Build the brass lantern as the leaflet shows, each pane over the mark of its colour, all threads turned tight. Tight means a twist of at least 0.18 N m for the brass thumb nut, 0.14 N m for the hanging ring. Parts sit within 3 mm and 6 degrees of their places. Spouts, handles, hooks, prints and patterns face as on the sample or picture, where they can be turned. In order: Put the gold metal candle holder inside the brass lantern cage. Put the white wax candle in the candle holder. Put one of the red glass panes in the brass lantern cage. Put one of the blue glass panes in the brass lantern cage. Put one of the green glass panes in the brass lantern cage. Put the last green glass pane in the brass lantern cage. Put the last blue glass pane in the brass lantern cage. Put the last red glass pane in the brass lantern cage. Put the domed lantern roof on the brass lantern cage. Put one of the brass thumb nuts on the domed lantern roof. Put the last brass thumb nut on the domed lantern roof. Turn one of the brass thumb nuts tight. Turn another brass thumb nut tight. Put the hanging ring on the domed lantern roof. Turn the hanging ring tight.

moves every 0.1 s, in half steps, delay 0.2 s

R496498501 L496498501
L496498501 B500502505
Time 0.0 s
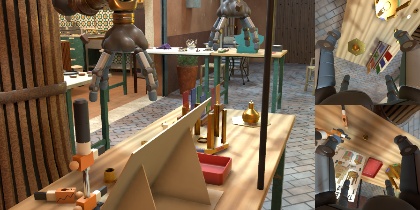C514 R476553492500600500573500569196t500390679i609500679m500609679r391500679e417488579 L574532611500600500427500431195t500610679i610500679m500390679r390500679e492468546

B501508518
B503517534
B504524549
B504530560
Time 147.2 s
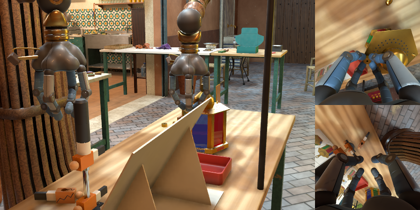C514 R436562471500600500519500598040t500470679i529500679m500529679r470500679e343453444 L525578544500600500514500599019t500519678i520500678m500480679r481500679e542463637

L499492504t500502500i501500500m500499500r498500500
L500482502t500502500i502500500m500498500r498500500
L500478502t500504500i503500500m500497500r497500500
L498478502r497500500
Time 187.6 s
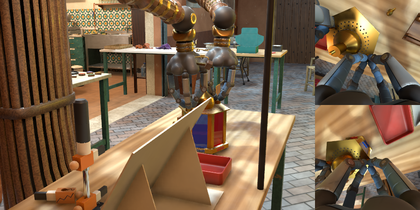C514 R524576543507600505409504541008t500486679i513499678m500514678r485500679e452474467 L553576569493600493458503591009t500515679i514500678m500485679r486501679e541473672

R500510502507596505500m500500501r501500499 L496512499495596493500r501498500e503494486
R500510502507598505500 L498512500493596495500i502501502e504490489
R500510502507598505500t500499500 L498512502493598495500t500499500
R498510502507596505500i502502502 L498512502493596493500
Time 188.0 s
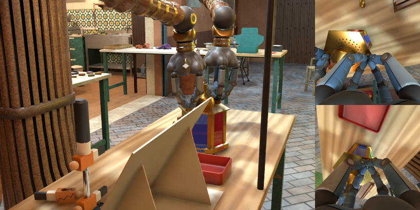C514 R524576543507600506450499586008t500487679i513499678m501514679r485500679e448482467 L553576569494600494519507598009t500514679i513500678m500486679r485501679e542470671

R500510502507596505500m499500500e482550511 L498512500493596493500i503501503e502496490
R500510502507596505500i503502502m498500500r501500500e483548513 L500512500493596493500i504501503e502492488
R500510500507596505500e483550515 L500512500493596493500e502496488
R500510500507598505500t500498501m500500499e481552517 L498514500493596495500i505502503e502500490
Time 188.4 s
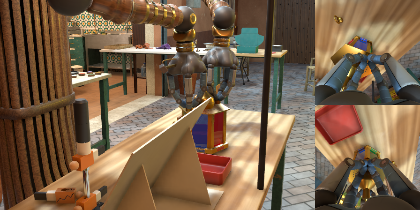C514 R524576544507600506518493598008t500486678i513499678m500514679r485500679e445491468 L553575570493600494579509561008t500514679i512499678m500486679r485499679e543467670

R498510502507598505500i503502502m501500500e480552519 L498514500493598495500i505502504r502500499e502500490
R498510502507596505500m501500500e480552521 L498514498493598495500i506502504e501500492
R498510502507596505500e481554523 L498514498491596494500t500501500i507502505e501502492
R498510502507596505500e481554527 L496514497491596494500r503501499e501502494
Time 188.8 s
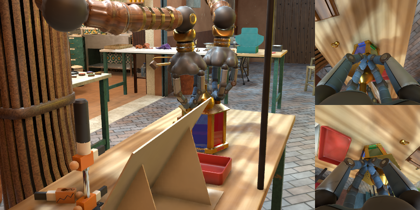C514 R524576543507600506583491554008t500486678i514500679m500514679r486501679e440501471 L553576570493600494599506485008t500514679i511500677m500486679r485498679e544464669

R498510502507596505500t500498502e480554529 L496514499493596495500i509501505r502501499e499502494
R498510502507582505500i502502501e485546528 L496514499495582495500i510501506r502502499e499504492
R498510502503546505500r500498501 L496514499496546497500i511500506m500500501
R498510502502516502500 Lm500500501
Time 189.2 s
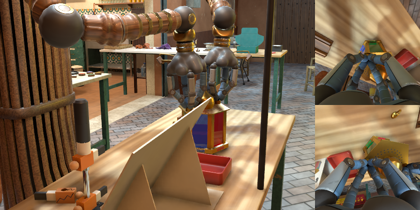C514 R524576543507600506600493497009t500486679i515500680m500514679r486501678e436511476 L553576570493600494573501432009t500515679i511501677m500486678r485499679e544462668

Rr499498501 Li512500507
Ri500501500r499497501 Li513500507
R498508502i499500500r498497501 L498510500r499500500
R496500501t500497501i499499499 L498504500i514500506
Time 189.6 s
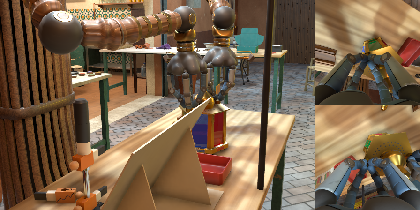C514 R524576543507600506599494484009t500486679i516502680m500514679r487501678e436512477 L553575569494600494564500423009t500515679i511500678m500486679r487501679e544462668

R496496501500486498500 L498500502500488502500i515500506
R496496501497450495500t500498500i499499499 L498498502502450502500i515500506e500504502
R496496501495420495500t500501499 L497500504505420505500i514500506
R498496502493408495500t500502499e522448478 L497502504507408507500e498512500
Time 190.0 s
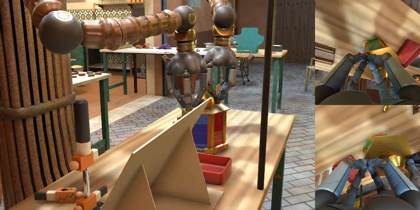C514 R524576543507600506600493501011t500484680i515501679m500514679r486498679e437510475 L553575569493600494576501435009t500515679i514501679m500486679r486501679e544462669

R498496500493406495500r500501500 L498500502505406505500i497500498
R498498500493406495500r501502500 L498498500505406505500i490500496e498510498
R496500499495408495500 L496500499507406505500i490500496
R498498500495408495500e521452488 L498498500507406505500i494500497
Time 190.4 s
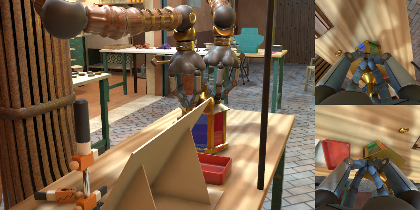C514 R524575544507600506568491572009t500485679i515500679m500514679r485500679e441499470 L554575570493600493599507509009t500515679i518500681m500486679r486501679e544464670

R498498500495406495500 L496500499507406507500
R498500502493406495500 L498500502505406507500e498512498
R498500502493406495500 L498500502507406505500
R498498500495406495500e518458493 L498498502507408505500
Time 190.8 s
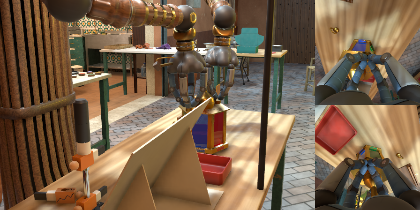C514 R524575543507600506513493599009t500486679i515500679m500514679r486500679e445489468 L553575570493600493575510566009t500515679i514501678m500486679r486501679e543466671

R498498498495406493500 L496500499507408505500
R498498500493406493500 L496500499505406505500e496518499
R496500501493408495500 L498498500505406505500
R496498501493408495500e520462502 L498498502507406507500e496516497
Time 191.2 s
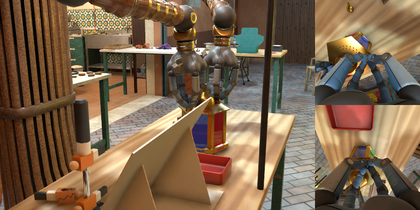C514 R524575543507600506445499583009t500486679i515500679m500514679r486500679e448480466 L553575570493600494514507599009t500515679i514500678m500486679r486501679e543469671

R498498500493406495500 L498500502507406507500
R498498500493406495500 L498498500505406505500e496518497
R498500500495406495500 L498500500505406505500
R498502500497424495500 L496502499505424505500
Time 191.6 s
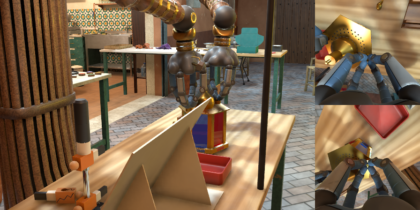C514 R524575544507600506402506519009t500486679i515500679m500514679r486500679e452472466 L554575570493600493438501579009t500515679i514500678m500486679r486501679e542472673

R498510502498462498500e509494506 L496510499504462503500e498512489
R498512500500508500500 L498510500500508498500
R498510500504554503500 L496510499497556495500m499499500
R500510502507584505500 L496510499495586495500r500499501e504492489
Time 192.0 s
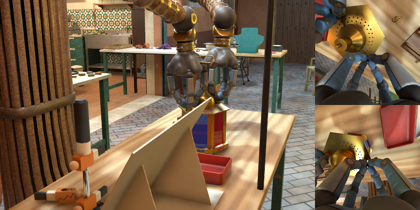C514 R524576543507600506400507497009t500486679i514500678m500514679r486500679e454469467 L553576569494600494423499564009t500515679i514500678m500486679r486501678e541474672

R500510502507596505500 L498510500495596495500i501500501e505490487
R500510502507598505500r500499499 L498510500495596495500r500498501e504490489
R500510502507598505500 L496510499493596495500e504490489
R500510502507596505500r500499499 L496510499493598495500i501501501e502496488
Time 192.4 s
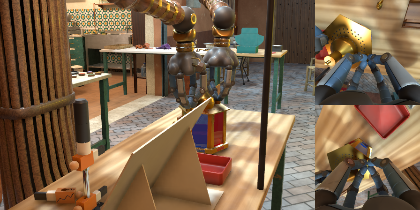C514 R524576543507600506420502559009t500486679i514499678m500514679r486501679e450477467 L553576569493600494478505597009t500515679i514499678m500486679r486501679e542471671

R500510502507596505500i501502502 L498512502493598493500e502496488
R498510502507596505500 L498512502493596493500t500499500r500497501e502496488
R498510502507596505500 L498512502495596493500i502501502r500497500e502496488
R500510502507598505500i502501502r501500500 L498512500495596495500e502496488
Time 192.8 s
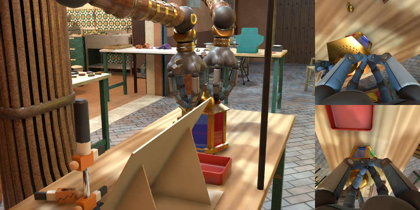C514 R524576543507600506486495599009t500486679i513500678m500514679r485500679e447486467 L553576570493600493555509583009t500514679i513499678m500485679r486501679e543468670

R500510500507598505500 L498512500493596495500i502502502e502496490
R500510500507596505500i503501502 L496510499493596495500i501501501e501496492
R500510500507596505500 L498510500493598493500t500501500e502496490
R498510502505596505500t500499501r501500500 L498510500493598493500i502502501r500498500e502498490
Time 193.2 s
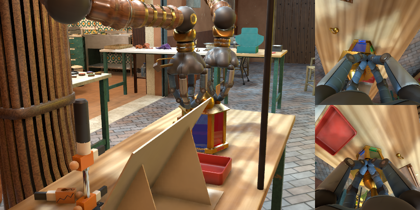C514 R524576544506600506555491583008t500486678i513500679m500514679r485500679e443495469 L553576570493600494596508527008t500513679i513499679m500485679r486500679e544465669

R498510502505596505500i503501502 L496510499493596495500e499502492
R498510502507598505500 L496510499493596495500i503503502e499504492
R498510502507598505500 L496510499493596495500t500501501i503503502m501500500e501498492
R498512502507596505500t500498501 L496510499493596495500e501500492
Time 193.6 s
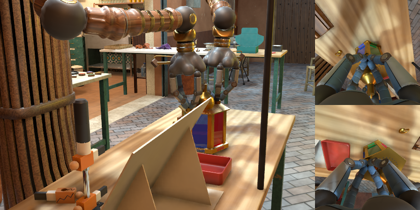C514 R524576543507600506593492535008t500487679i514499679m500514679r486501679e439505473 L553576570493600494594504465009t500514678i513499678m499485679r485498679e544463668

R498512502505576505500 L496510497493576495500i504503503m501500500r501500500e499506494
R498512502504538503500 L496510497496538497500r501501499e499506496
Ri502502500r500498501 L496510499498512500500i504504503
Lr501502500
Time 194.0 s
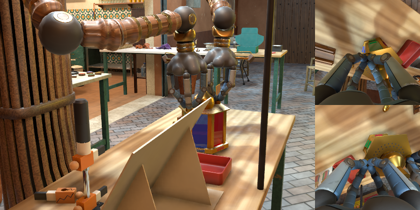C514 R524576543507600506599494484009t500486679i515499680m500514679r487501678e436513477 L553576570494600494564499423009t500514679i513499678m500486679r485499679e544462668

R498510502500502500500r499498501
R497510504 L496510497i505504503
Ri500501500 Lr501501499
R497506504r498498502 L496506497i506504503
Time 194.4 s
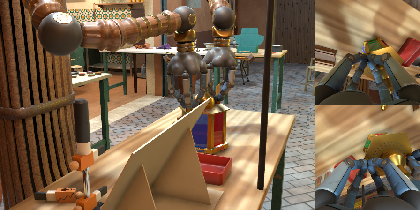C514 R524576543507600505599494484009t500486679i516501679m500514679r487500678e436513477 L553576570494600494564499423009t500514679i513500678m500486679r485500680e544462668

R495498503i499500500 L498500498
R496496501500480498500i499499500r498498502 L498496500500480502500t500500499
R496498501497442495500r498498501 L498496500503442505500r501500499e498508500
R496498501495416495500t500501500 L496496499505416505500i500499500
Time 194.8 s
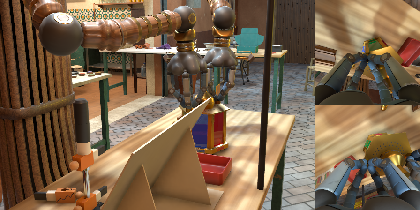C514 R524576543507600506600493496010t500485680i515501679m500514679r486499679e436512477 L554576570493600494573501432009t500514679i517503681m500485679r485500679e544462668

R496498499493408495500t500501499i499499499e523450476 L496498499505408505500i497497498e499508496
R496498499493406495500r500501499 L498500502507406505500
R498498500495406495500r501502499 L498498502507406505500t500500501i497498499r500500501e499512496
R500498500495406495500 L498498502507406505500e498510498
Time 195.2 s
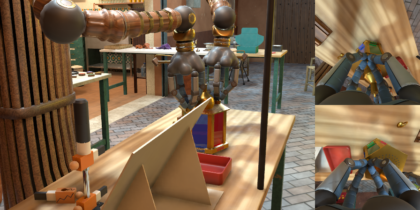C514 R524576543507600505583491554009t500486679i514500679m500514679r485498680e440502471 L553575570493600494599506486009t500514678i516501679m500485679r486500678e544463669

R498498500493406495500 L496500499505406507500
R498498502493406495500e522454490 L496500499505406507500e498514498
R498500502495406495500 L498500500507406505500
R498500500495406495500 L500498500507406505500
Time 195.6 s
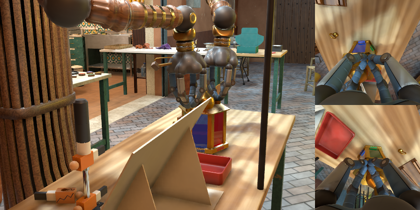C514 R524575544507600506518493598009t500486679i514500679m500514679r486500679e444492468 L553575570493600493578510561009t500514679i514500679m500485679r486500679e543465670

R496498499493408495500e520458493 L498500502507406505500e496514497
R496498499493408493500 L498500502507408505500i499500499
R498498500495406495500 L496498499505408505500e498512498
R498500500495406495500e520462502 L496498499505406505500
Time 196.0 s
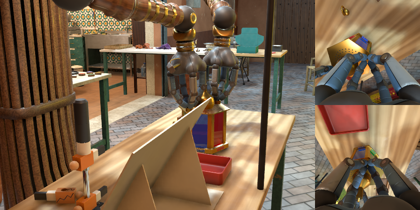C514 R524575544507600506458498591009t500486679i514500679m500514679r486500679e448483467 L554575570493600494528508596009t500514679i515500680m500485679r486500679e543468671

R498498500493406495500 L498498500507406507500
R498498500493406493500 L498500500507406507500
R496500501493406495500e516468503 L498500502505406505500e498516500
R498498500493408495500 L498498500505406505500
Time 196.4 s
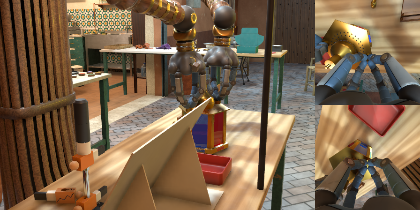C514 R524576543507600506409504541009t500486679i514500679m500514679r486500679e451474466 L553575570493600494458503591009t500514679i514500679m500485679r486500679e542471672

R498502500497432495500 L498502500505432505500
R498510502500470498500 L496510499502470502500
R498512500502518500500e503514507 L496512499498518498500
R500512502504562503500e497528506 L494512499497562495500r499500500e503494486
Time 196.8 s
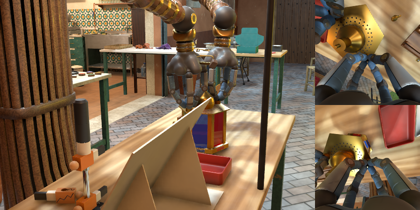C514 R524576543507600506401507493009t500486679i515500679m500514679r486500679e453470467 L554576570493600493420499560009t500514679i514501679m500485679r487500679e541473672

R500510502507588505500i500501501e489540504 L496510499495588495500e505490485
R500510500509596506500e485546503 L496510499495596495500i501500501e504492489
R500510502507598505500i500502501e485546503 L496510499493598495500e504494489
R500510502507598505500i501502501e485548505 L496510501493598495500t500500499i502501501e502494490
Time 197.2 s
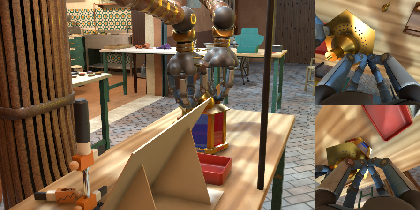C514 R524576543507600506412503547009t500486679i513499678m500514679r485500679e451475467 L553576569494600494464504593009t500514679i513499678m500485679r486501679e542470671

R500510502507596505500e484548507 L498510502493596495500r500498500e502496488
R500510502507596505500i502503501e484548507 L498510502493596493500e502496488
R500510502507596505500i502503502e482550509 L498510502493596493500i503502502e502496488
R500510502507596505500e482552511 L500510502493596493500e502496488
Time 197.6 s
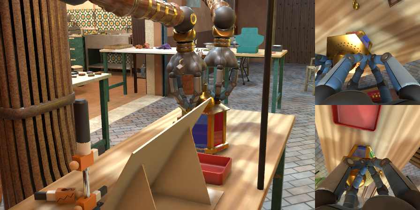C514 R524576543507600506473496596009t500486678i513499678m500515679r485500679e448484467 L553576569493600493543509590009t500514678i513499677m500485679r485500679e543467670

R500510502507598505500t500500501e481550513 L500510502493596493500i504502503e502496490
R500510502507598505500i503503502r501499499e481552515 L500510500493598493500t500499501e502498490
R500510502507596505500t500499501e481552517 L502510500493598493500i505504504r501500500e502498490
R500510502507596505500e480552519 L502512500493596493500e504500491
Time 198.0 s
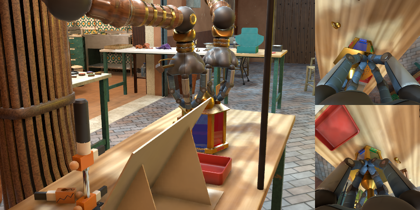C514 R524576543507600506534492594008t500487679i513500678m500514679r485501679e444493469 L553576569493600494587509548009t500514678i512498677m500485679r485500679e544465669

R500510502507596505500t500498501i503502502e482554521 L500512500493596493500i506506504e501500492
R500510502507596505500i503502502e481554523 L500512500493596495500t500501500r502500499e501502492
R498510502507598505500i503502502r501498500e481554527 L502512498493596495500i507508504e501502492
R498510502507598505500t500498501e480554529 L502512498491598492500i508509505e499502492
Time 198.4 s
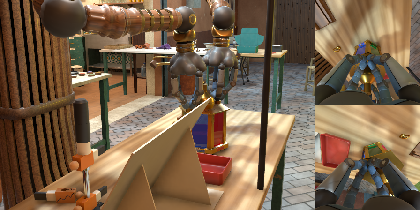C514 R524576543507600506591491541009t500487679i514499679m501515679r486501679e439504472 L553576570493600494595505470011t500514679i511494677m499484680r486500679e544463668

R498510502507596505500t500497501r501497500e482554531 L502512498491596492500i509510505e501502494
R499510504503568505500i502504501r501497500 L502510498493568495500i511511506r500501500e501502494
R500510502502530502500i502505501 L502510498496530497500i512512506r500501500e499510496
Rr500496500 Li513513506r499500500e499510496
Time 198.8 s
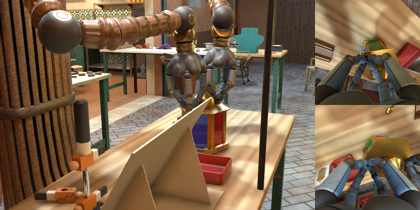C514 R524576543507600506599494488011t500485679i514498680m500515679r486502678e436513477 L553576570494600494566500425011t500514679i510495677m498484680r486500679e544461667

Rr500496500 Li514513506r500499500
R497510504500502500500t500501500i502504500r500495500 Li515514507
R498504502r500495501 L502504498i516515507
R496496501 L502498498i516516507
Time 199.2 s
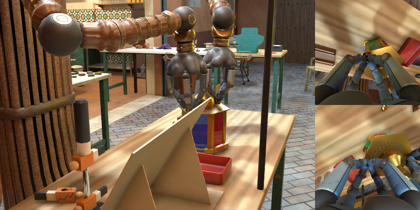C514 R524576543507600506599494485010t500485679i515502679m500515679r487501678e436513478 L553576570494600494564499424010t500514679i511497677m499484680r486500679e544461667

R496494501498474498500i500499500 L502498500502474502500i516512507
R496496501497436495500i498497500 L500500502503436505500e498510500
R496496501495412495500t500501499r499501500 L498500502505414505500i503499502
R498496500493406495500r500503499 L496498501505406505500i491490497e498512498
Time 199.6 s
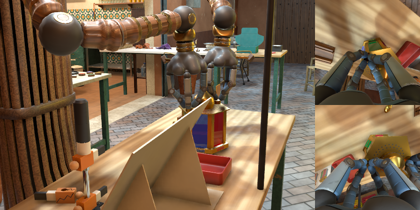C514 R524576543507600506599492508010t500485680i516502680m500515679r486497679e437510475 L554575569493600494580502440009t500515679i525511683m501486679r486500679e544462668

R498498500493406495500i499499499 L496498501505406505500i489490495
R498500500493408495500r500502500e524450480 L498498500507406505500i492494496e499508496
R498500502495406495500 L496500499507406507500
R498498500495406495500 L496500499507406505500e499510496
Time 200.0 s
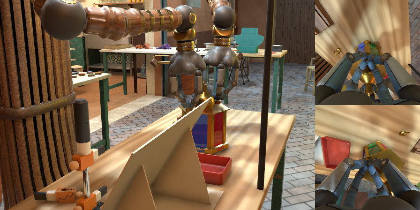C514 R524576543507600506570491571009t500486679i514500679m500514679r486500679e441499471 L554575570493600493600507507009t500514679i516501680m500486679r486500679e544463669

R498498500495406495500 L498500502507406505500
R496498499493406495500e520456491 L498498500505406505500e498512498
R496498499493408493500 L498500500505406505500
R498498502495408493500 L498498502507408507500e499510496
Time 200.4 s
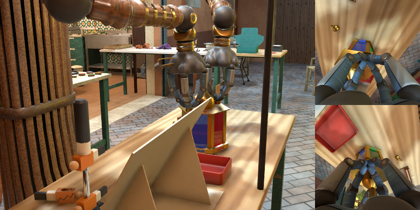C514 R524575543507600506497495600009t500486679i514500679m500514679r486500679e445489468 L553575570494600493564509577009t500514679i515501679m500486679r486499679e543465670

R498500502493406495500 L498498502507406507500i499499499
R498500500493406495500e522458500 L498498500507406505500
R498500500493406495500 L496500499507406505500
R498498500495406495500 L498500500505406505500e496518497
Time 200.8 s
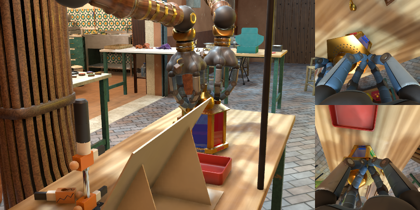C514 R524576543507600506433501574009t500486679i514500679m500514679r486500679e449481467 L553575570493600494498506600009t500514679i514500678m500486679r486499679e543467671

R498498500495406495500 L498500502505406505500
R498498500493406495500e518466503 L498498502505408505500e498514498
R498498502493410493500 L496500499505410507500
R498504502497438495500 L496504499503438505500
